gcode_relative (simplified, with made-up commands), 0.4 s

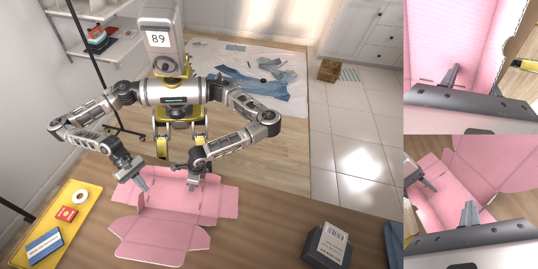R 454 -112 96, 48 50 -72, 76 -65 5, 0. L 395 70 16, -2 -13 -99, -98 19 0, 53. Base. Camera 834 91 850, -65 3 -76, 5 100 0

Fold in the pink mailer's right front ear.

T1 G91 G1 X-54.0 Y-25.3 Z15.7 A-7.4 B19.7 C-17.8 S0.4
T2 G91 G1 X0.0 Y0.0 Z0.0 A0.0 B0.0 C0.0 S53.9
